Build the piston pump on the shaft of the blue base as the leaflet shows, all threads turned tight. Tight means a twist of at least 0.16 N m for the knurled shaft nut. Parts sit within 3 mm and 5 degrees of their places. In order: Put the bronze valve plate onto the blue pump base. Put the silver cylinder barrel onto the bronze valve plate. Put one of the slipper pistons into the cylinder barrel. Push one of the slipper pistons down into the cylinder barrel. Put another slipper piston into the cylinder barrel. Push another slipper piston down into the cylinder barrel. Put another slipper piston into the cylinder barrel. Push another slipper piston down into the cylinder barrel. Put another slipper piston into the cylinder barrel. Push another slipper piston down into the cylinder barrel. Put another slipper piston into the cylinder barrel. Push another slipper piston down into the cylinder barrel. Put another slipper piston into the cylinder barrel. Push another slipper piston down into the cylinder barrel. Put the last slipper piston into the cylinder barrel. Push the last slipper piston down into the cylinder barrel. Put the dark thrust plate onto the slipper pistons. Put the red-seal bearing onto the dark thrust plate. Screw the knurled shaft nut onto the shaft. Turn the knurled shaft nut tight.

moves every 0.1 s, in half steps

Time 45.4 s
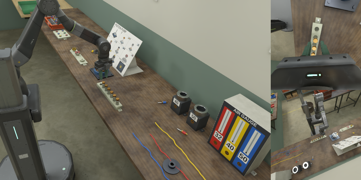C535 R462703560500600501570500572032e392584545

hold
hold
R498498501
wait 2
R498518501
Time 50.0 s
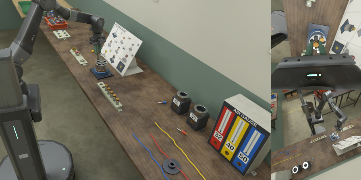C535 R445688619500600500570500572019e379587569

R497526499
R499522498
R499522498500500500513
R499512498
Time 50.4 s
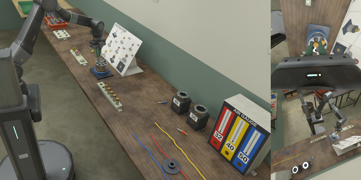C535 R445694619500600500570500572019e380589570

hold
hold
R497494499
R497468499
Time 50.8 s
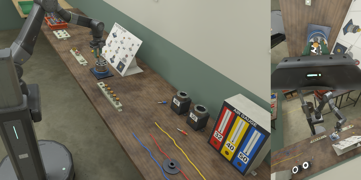C535 R445695619500600500570500572032e381589571

R496444497
R491446491
R486468485
R482492480
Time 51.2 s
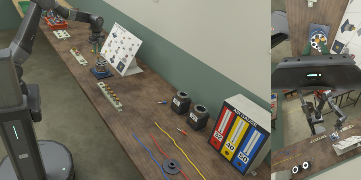C535 R443685617500600500570500572032e377585567

R480510481
R488526488
R496536497
R500540500
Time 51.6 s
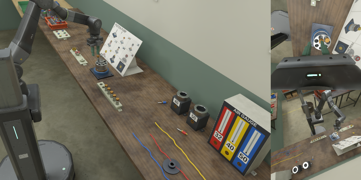C535 R441690615500600500570500572032e377585567

R500536500
R499532498
R499532498
R497526499
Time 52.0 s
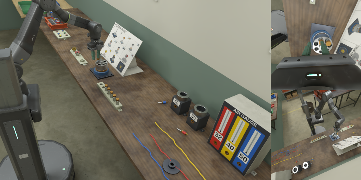C535 R441697615500600500570500572032e379587569

R496526497
R497528499
hold
hold
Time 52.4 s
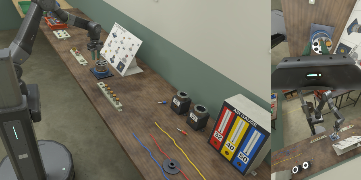C535 R441697615502600502570498572032e379587569

R496498497
R496466497
R500424496
R499394489498504501500
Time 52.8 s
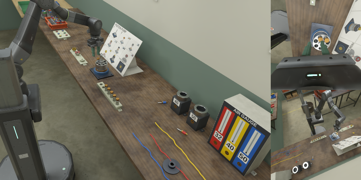C535 R442687614500600500570500572032e377585566

R505390473500510500500
R511404459500518500500
R521436441500526500500
R527470427500532500500
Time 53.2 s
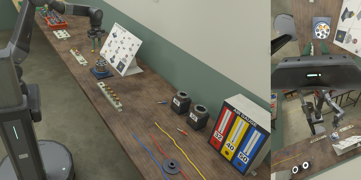C535 R445670605500600500580500560032e373578557

R531504416500534500500
R532526414500536500500
R533542411498536501500
R532548409498534501500
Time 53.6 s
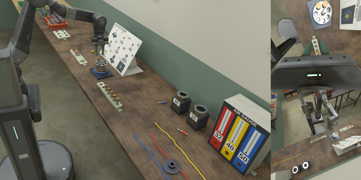C535 R453677586500600500593500537032e377577551

R532552409499530498500
R533556411499526498500
R532560414500522500500
R531562416500518500500
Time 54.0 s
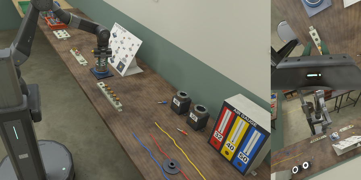C535 R461689567500600500598500519032e385580546

R530564419499512498500
R526562425499506498500
R521552441
R515538457
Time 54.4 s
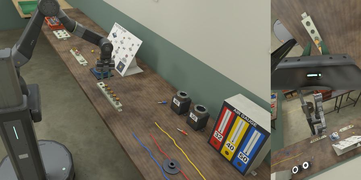C535 R467702553500600500599500514032e394585542

R505520478
hold
hold
hold
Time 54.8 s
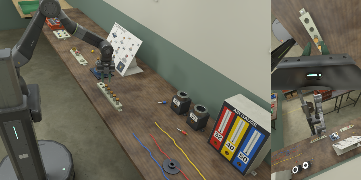C535 R467703551500600500599500515032e396586541

R498498501
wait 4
R499500503
hold
hold
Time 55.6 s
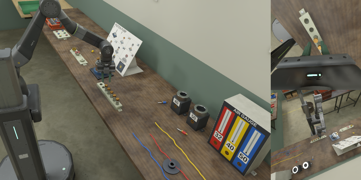C535 R468703551500600500599500515032e396586541

hold
R498516501
R498534501
R498542501
R498534501
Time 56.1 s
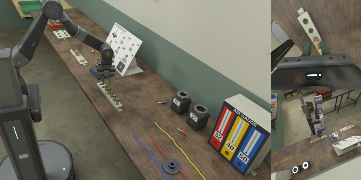C535 R468709551500600500599500515032e399588543

R498520501
hold
hold
R498498501500500500468
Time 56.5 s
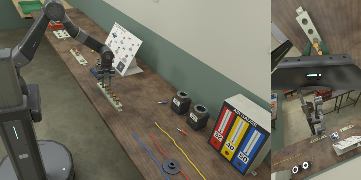C535 R468712551500600500599500515032e400590543

hold
hold
R497498499
hold
hold
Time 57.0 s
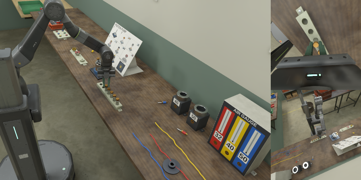C535 R468712551500600500599500515019e400590543

hold
R498472501
R497446504500502500500
R490432520500506500500
R482434542500512500500
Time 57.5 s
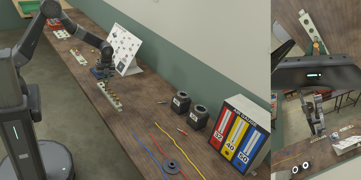C535 R467703553500600500599500513019e396586542

R474442566500522500500
R467452584500528500500
R464458592500530500500
R463464595500530500500
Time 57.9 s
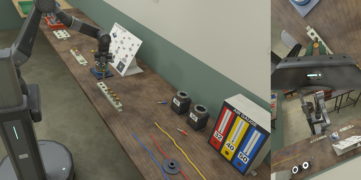C535 R461692569500600500600500494019e387581547

R462468596500530500500
R462472596500530500500
R462472596502532499500
R463472595503532501500
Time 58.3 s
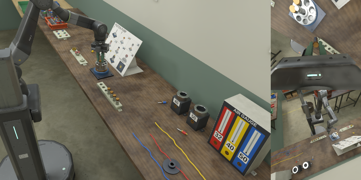C535 R454687587500600499597499474019e380581554

R465472594501530502500
R465474590500528500500
R470478572500524500500
R478484551502518499500
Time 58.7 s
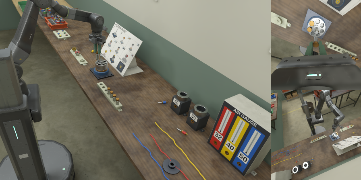C535 R445681609500600499588499452019e376582562

R490492525
R496496506
hold
hold
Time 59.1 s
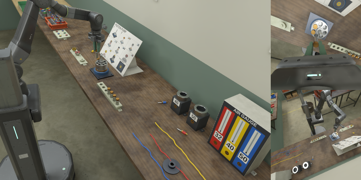C535 R444680612500600500586500448019e376582563

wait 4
R498498496
R498498496500502500500
hold
hold
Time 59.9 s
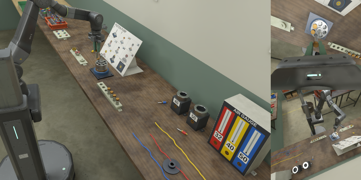C535 R444680612500600500585500448019e376582563

R500518500
R500536500
R500544500
R499540498
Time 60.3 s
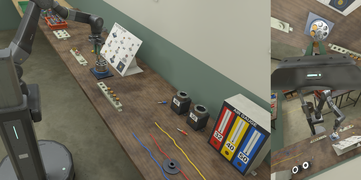C535 R444687612500600500585500448019e377584565

R499532498
R497526499
R497522499
R497522499500500500513
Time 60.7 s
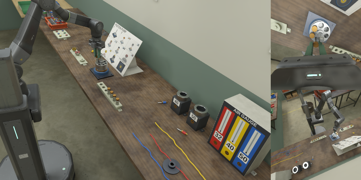C535 R444692612500600500585500448019e379586566

R497518499
hold
R499506498
R498492496
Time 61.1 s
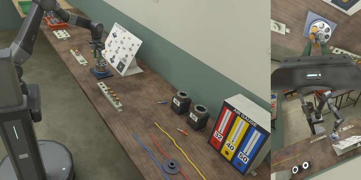C535 R444695612500600500585500448032e380587567

R496466497
R496444500
R491448504
R482468509
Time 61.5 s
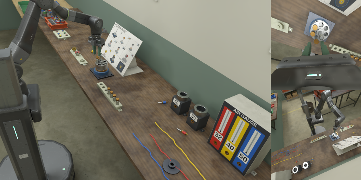C535 R444687612500600500585500448032e377584565

R475492512
R475510512
R486526507
R497536499
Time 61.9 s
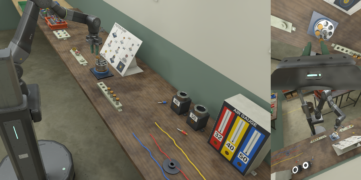C535 R439688615500600500585500448032e375583566

R501540497
R501536497
R496538497
R497542499
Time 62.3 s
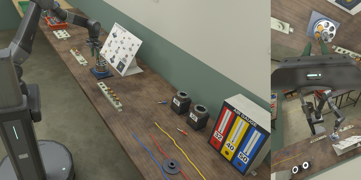C535 R440695614501600500585499448032e377585568

R497540499
R496534497
R496528497
hold
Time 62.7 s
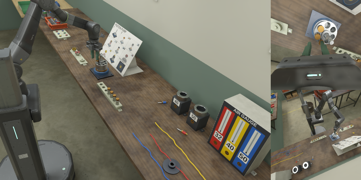C535 R440697615502600500585498448032e378587569

hold
R496500497
R497474495
R506452480
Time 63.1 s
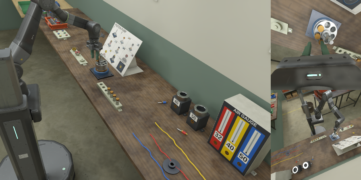C535 R440696614501600499585499448032e377586568

R514442460
R527458432
R537476411
R543492400
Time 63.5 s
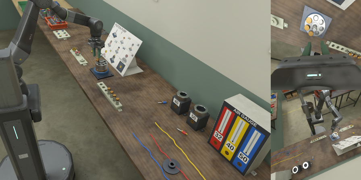C535 R446687601500600500585500448032e378581559

R542500398
R542506398
R542510398
R542516398
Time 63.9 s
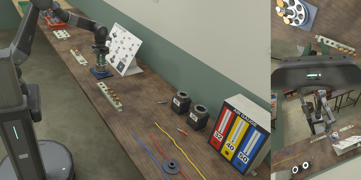C535 R456688579500600501585500448032e383580550

R543520400
R542526402
R540532403
R537540407
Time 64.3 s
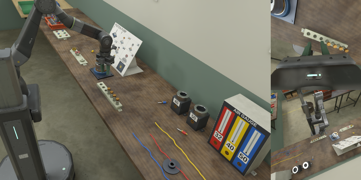C535 R466694558500600501585500448032e391583543

R535542415
R528540433
R520530453
R509516478
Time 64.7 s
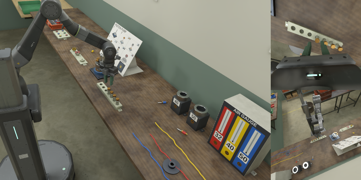C535 R473703543500600500585500448032e399587538

hold
R496500502
hold
hold
hold
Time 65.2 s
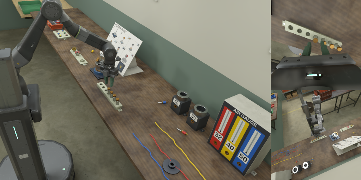C535 R473703542500600500585500448032e400587537

hold
hold
R497498504
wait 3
R496518502
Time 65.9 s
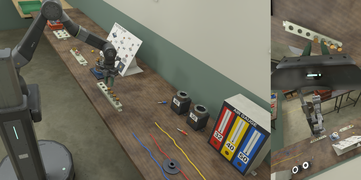C535 R473703543500600500585500448032e399587538

R496536502
R496542502
R496534502
R496520502
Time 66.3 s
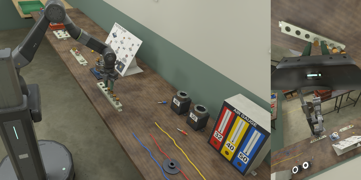C535 R473711543500600500585500448032e403591539

hold
hold
R498498501500500500468
hold
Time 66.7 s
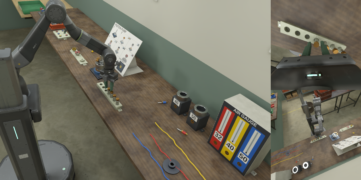C535 R473712543500600500585500448032e403591539

hold
hold
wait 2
R498472501
R495444504
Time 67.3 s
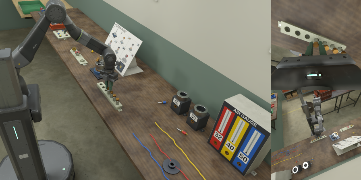C535 R473712543500600500585500448019e403590539

R489430523
R482434546
R475442572
R467450589
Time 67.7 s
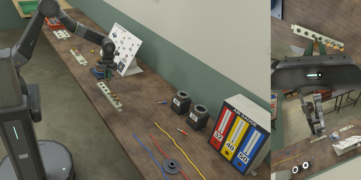C535 R469697552500600500585500448019e394584541

R464460597
R463466600
R464470601
R462470600
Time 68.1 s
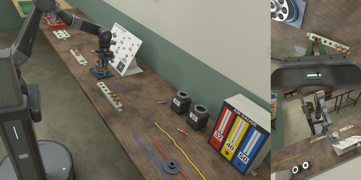C535 R463690571500600500585500448019e386582548

R462472600
R463472600
R465472599
R465474594
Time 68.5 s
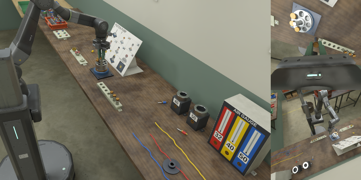C535 R454683595500600500585500448019e381582556

R470478576
R479484554
R489490528
hold
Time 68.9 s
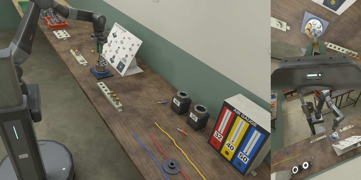C535 R449680607500600500585500448019e378583561

hold
hold
hold
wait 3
R498498496
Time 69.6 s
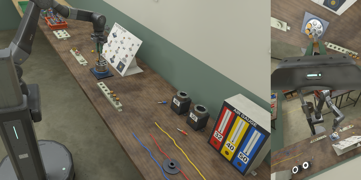C535 R449680607500600500585500448019e378582561

hold
hold
hold
R500518500
R500538500
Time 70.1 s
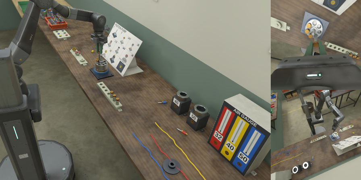C535 R449680607500600500585500448019e379583561

R498546501
R497540499
R497532499
R499524498
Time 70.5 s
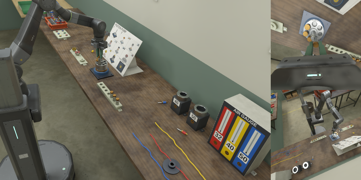C535 R449691607500600500585500448019e381586564

R497522499
R498522496500500500513
R498518496
hold
